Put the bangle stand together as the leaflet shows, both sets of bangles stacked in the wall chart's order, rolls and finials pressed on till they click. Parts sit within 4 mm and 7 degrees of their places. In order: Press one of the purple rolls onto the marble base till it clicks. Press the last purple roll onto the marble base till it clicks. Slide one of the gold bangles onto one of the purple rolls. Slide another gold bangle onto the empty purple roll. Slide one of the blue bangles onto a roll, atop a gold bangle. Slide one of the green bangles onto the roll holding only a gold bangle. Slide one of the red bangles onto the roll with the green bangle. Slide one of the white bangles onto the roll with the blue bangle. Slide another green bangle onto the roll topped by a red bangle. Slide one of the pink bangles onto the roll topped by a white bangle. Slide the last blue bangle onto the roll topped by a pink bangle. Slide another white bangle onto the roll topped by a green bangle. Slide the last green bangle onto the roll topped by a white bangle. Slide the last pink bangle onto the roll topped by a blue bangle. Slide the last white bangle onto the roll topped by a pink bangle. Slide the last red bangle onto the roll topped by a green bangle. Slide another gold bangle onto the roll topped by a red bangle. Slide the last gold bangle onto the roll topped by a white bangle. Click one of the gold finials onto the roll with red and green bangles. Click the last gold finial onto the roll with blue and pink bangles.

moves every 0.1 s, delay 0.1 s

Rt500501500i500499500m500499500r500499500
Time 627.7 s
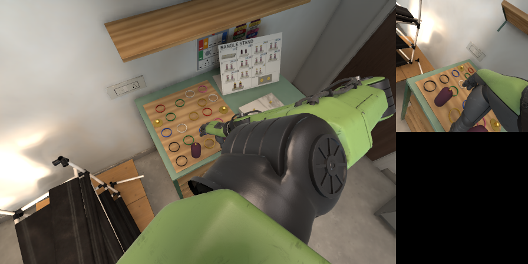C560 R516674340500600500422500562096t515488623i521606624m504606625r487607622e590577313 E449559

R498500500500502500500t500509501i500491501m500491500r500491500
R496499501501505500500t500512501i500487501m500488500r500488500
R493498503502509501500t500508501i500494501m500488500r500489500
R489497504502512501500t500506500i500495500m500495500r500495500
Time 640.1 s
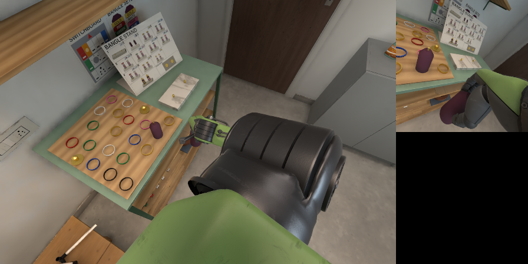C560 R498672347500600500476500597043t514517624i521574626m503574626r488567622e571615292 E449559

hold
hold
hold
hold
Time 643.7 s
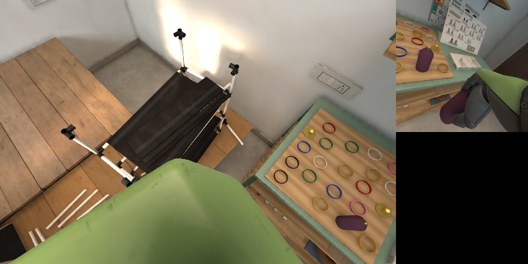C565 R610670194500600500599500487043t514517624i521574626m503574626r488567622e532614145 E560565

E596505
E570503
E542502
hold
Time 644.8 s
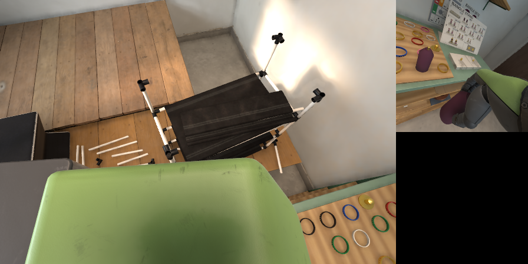C566 R581670151500600500583500445043t514517624i521574626m503574626r488567622e490613141 E586566

B500500516
B500500531
R501500501 B500500544
B500500554
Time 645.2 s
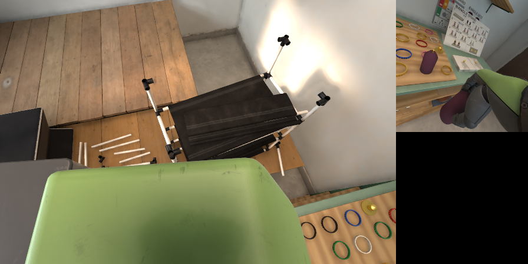C566 R582670151500600500583500445043t514517624i521574626m503574626r488567622e490613141 E586566

R501499501 B500500563
Rt504535490 B500500570
R500499501 B500500574
B500500575
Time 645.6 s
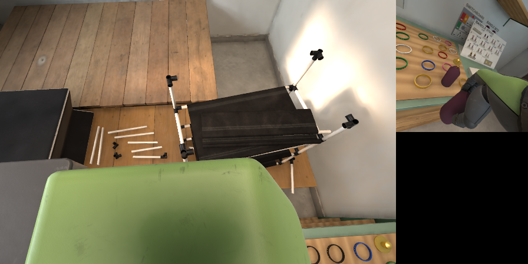C566 R582670151500600500583500445043t515517624i521574626m503574626r488567622e490614141 E586566

B500500574
R500500501 B500500570
B500500563
B500500555
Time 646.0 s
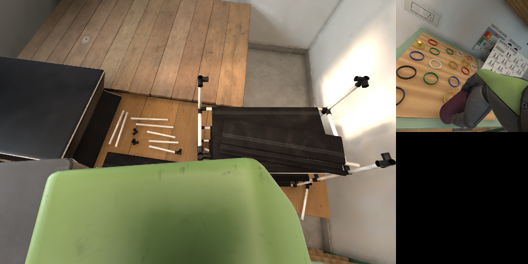C566 R582670151500600500583500445043t516517624i521574626m503574626r488567622e490614141 E586566

B500500544
B500500532
R499499499 B500500518
B498500509
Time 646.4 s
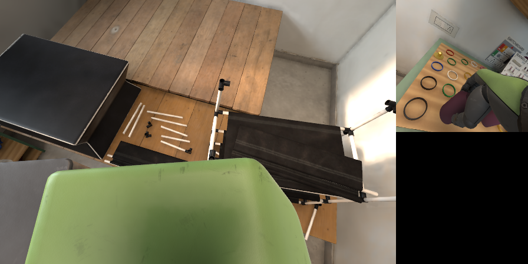C566 R582670151500600500583500445043t516517624i521574626m503574626r488567622e490614141 E586566

B490500511
B478500524
Rt501535490m502485495 B465499539
R497498501 B454498552
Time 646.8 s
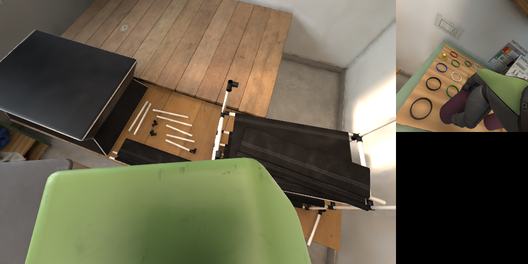C566 R581670151500600500583500445043t516517624i521574626m503574626r488567622e489613141 E586566

B446497561
B440496567
R500500500 B437496570
B437496569
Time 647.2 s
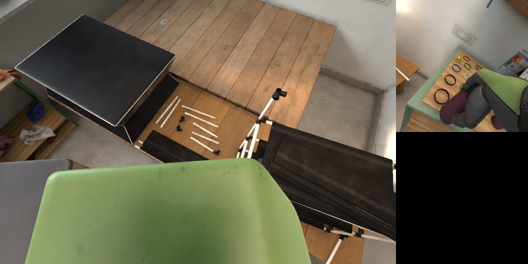C566 R582670151500600500583500445043t515516624i521574626m505574626r488567622e490614141 E586566

B440496566
B446497560
B455498550
B466498538
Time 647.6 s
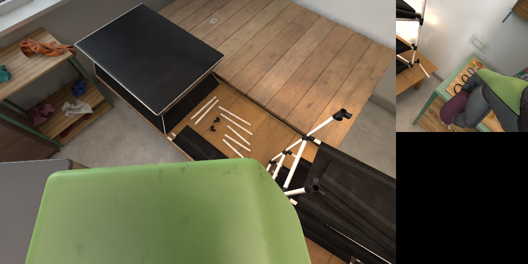C566 R582669151500600500583500445043t515516624i521574626m505574626r488567622e491614141 E586566

B478499524
R502500500
R501500499 B499499495
Rt503536489 B501499486
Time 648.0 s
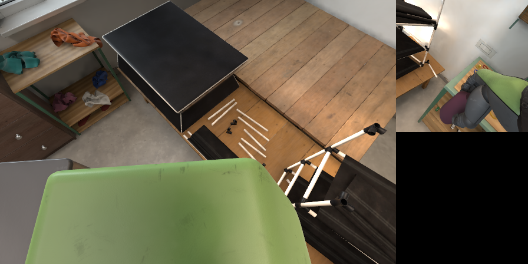C566 R582669151500600500583500445043t515516624i521574626m505574626r488567622e491614141 E586566

B500499475
R498500500 B500499465
R497499500 B500499455
B500499447
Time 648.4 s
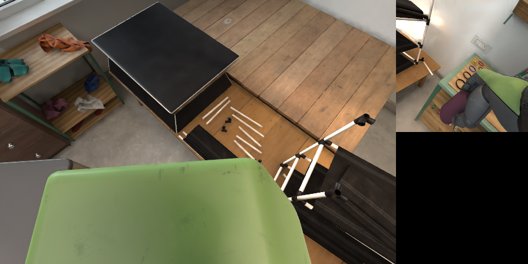C566 R581670150500600500583500445043t515516624i521574626m505574626r488567622e490613141 E586566

R500500500 B500499439
B500499432
B500499427
B500499424
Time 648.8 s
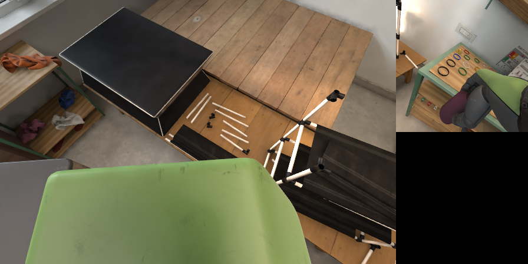C566 R581670150500600500583500445043t515516624i521574626m505574626r488567622e489613141 E586566

R499499500 B500499421
B499499419
B499499420
R500499500 B500499421
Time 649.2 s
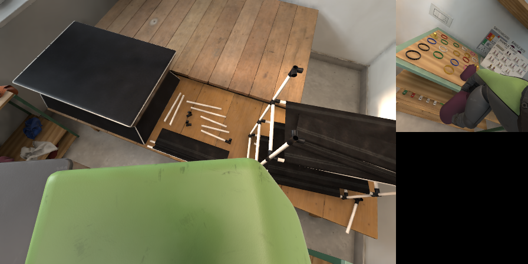C566 R581670150500600500583500445043t515516624i521574626m505574626r488567622e489613141 E586566

B500499424
B499499429
B499499436
Rt504536489 B499499442
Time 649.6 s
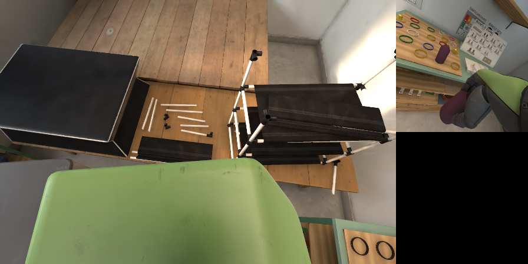C566 R581670150500600500583500445043t515516624i521574626m505574626r488567622e490613141 E586566

B499499450
B499499458
B500499468
R501499501 B500499479
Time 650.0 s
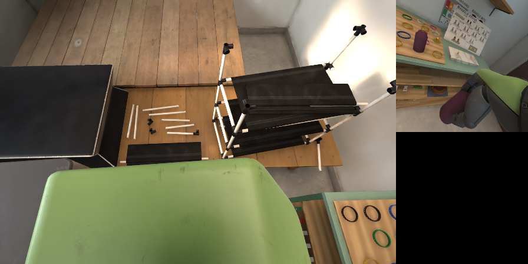C566 R581670150500600500583500445043t516516624i521574626m505574626r488567622e490613141 E586566

B499499490
R501500501 B503499498
R500500501 B512499500
B525499503
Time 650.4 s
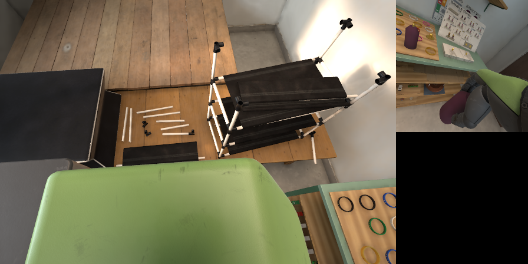C566 R581670151500600500583500445043t516516624i521574626m505574626r488567622e490613141 E586566

B538500508
B548500512
R504501501 B556501511
B561501510
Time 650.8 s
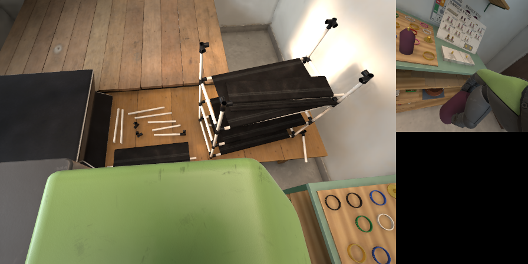C566 R582670151500600500583500445043t516516624i521574626m505574626r488567622e490613141 E586566

B564501509
B564502507
B561502507
B555502505
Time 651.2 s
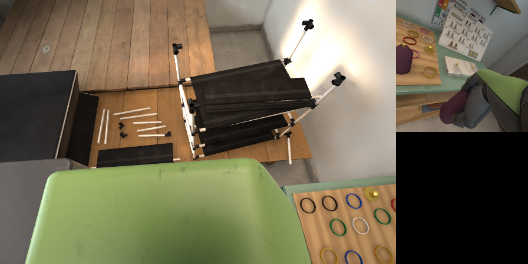C566 R581670151500600500583500445043t516516624i521574626m505574626r488567622e490613141 E586566

B546502503
B536502502
B524502500
B511502499
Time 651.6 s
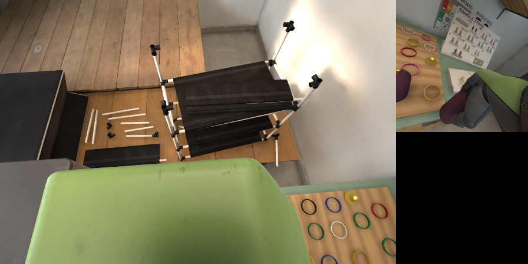C566 R581670151500600500583500445043t516516624i521574626m505574626r488567622e489613141 E586566

hold
hold
B500500500 E497500
E484498
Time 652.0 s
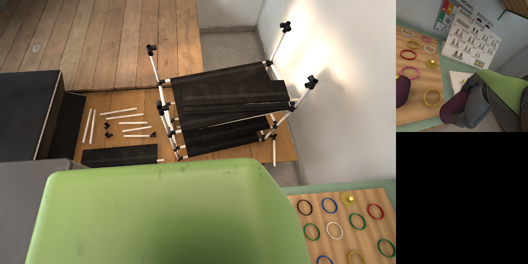C566 R581670151500600500583500445043t516516624i521574626m505574626r488567622e490614141 E586566

E462496
E435493
E408490
E383488
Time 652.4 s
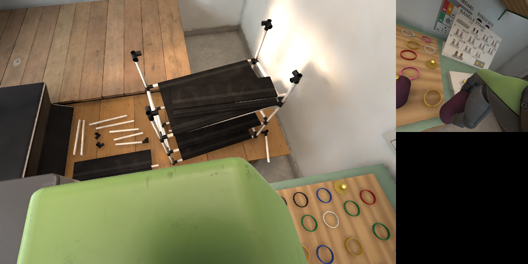C565 R591670162500600500590500456043t516516624i521574626m505574626r488567622e502614140 E578565

Rt502536489m500485494 E362486
E345484
E333482
E327482
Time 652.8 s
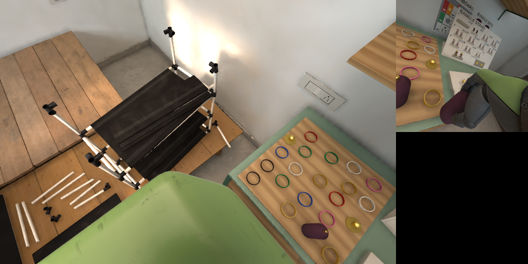C562 R616671219500600500599500510043t516516624i521574626m504574625r488567622e551615154 E547562

E326482
E332482
E342483
E359485
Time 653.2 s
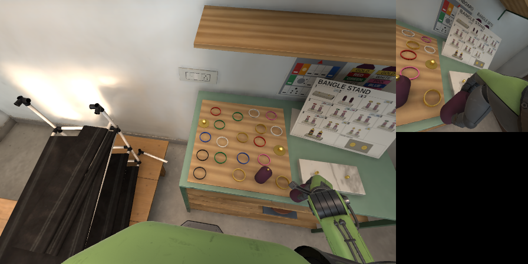C558 R594672300500600500566500575043t516516624i521574626m504574625r488567622e591616208 E504557

E379487
E403490
E431493
E460496
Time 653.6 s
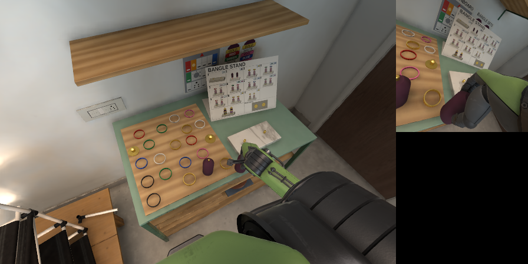C554 R543674338500600500516500599043t516516624i521574626m504574625r488567622e589617259 E471554

hold
hold
hold
Rt501536490
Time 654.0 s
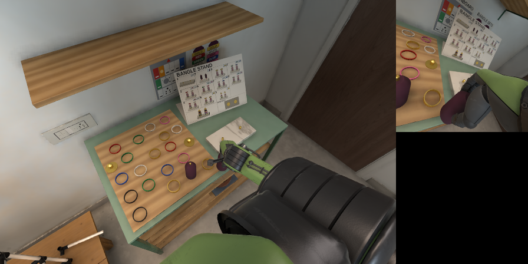C553 R527674342500600500502500600043t516516624i521574626m504574625r488567622e584618270 E464553

hold
hold
R498498508501502500500
R496497518501505501500t503537489
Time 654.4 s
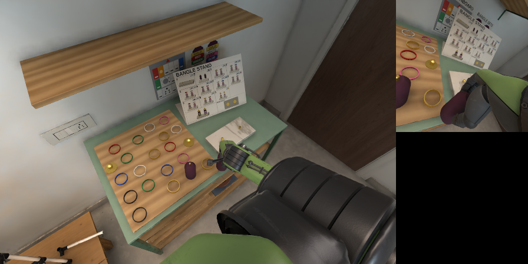C553 R527674342500600500502500600043t514516624i521574626m504574625r488567622e584618270 E463553

R494496531502509502500
R494494540502512502500
R496491544502514502500
R501490543501516502500
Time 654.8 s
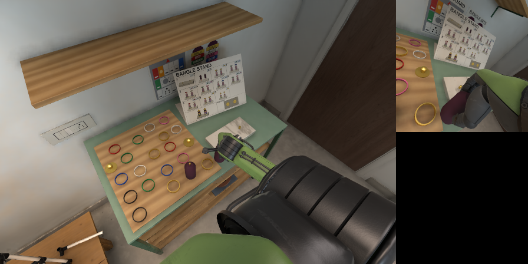C553 R525672355498600502514498599043t514516624i521574625m504574625r488567622e577621278 E463553

R508491536500517501500
R514492528499518500500
R519493522499518499500
R521494518499518499500
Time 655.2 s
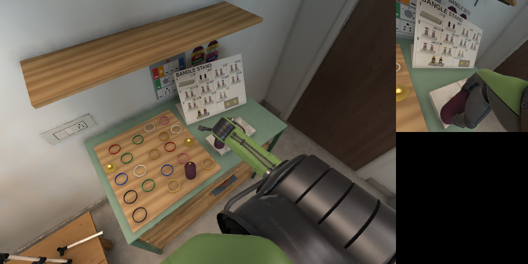C553 R527669370497600503538499592043t514516624i521574625m504574625r488567622e568622289 E463553

R521495516498518499500
R521496515498517498500
R520501514499513498500
R517508511499507499500
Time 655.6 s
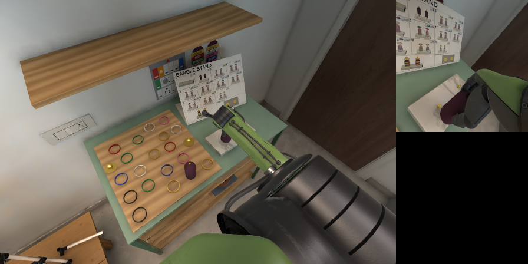C553 R536668378499600501561500579043t514516624i521574625m504574625r488567622e565620297 E463553

R510511506500501499500
R504510502500497500500
R501505499
R500501499
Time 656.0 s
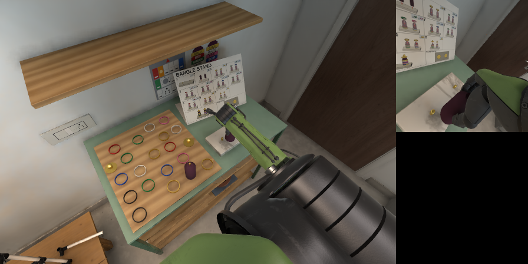C553 R540672381500600500565500576043t514516624i521574625m504574625r488567622e564620298 E463553

hold
hold
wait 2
R499499500500499500500
hold
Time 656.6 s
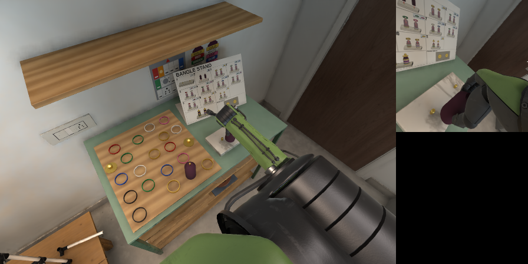C553 R541672381500600500564500577043t514516624i521574625m504574625r488567622e565620298 E463553

Rt504538488i499477494
hold
hold
R496500502500497500500
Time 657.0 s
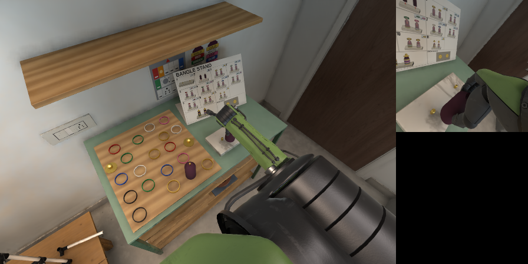C553 R540672381500600500564500577043t515516624i521574626m504574625r488567622e565620298 E463553

R492501504500493500500
R488503507500490500500
R485504508500489500500
R485505508500489500500
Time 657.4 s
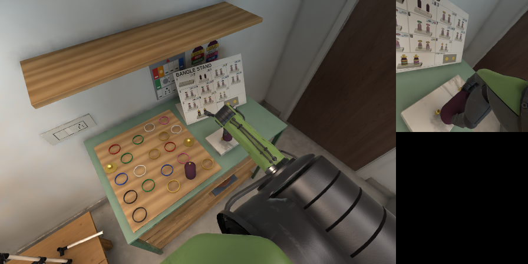C553 R537673383500600500555500584043t515516624i521574626m504574625r488567622e563620298 E463553

R487506507501490500500
R492508504500493500500
R496508502500495500500
R498508501501496500500
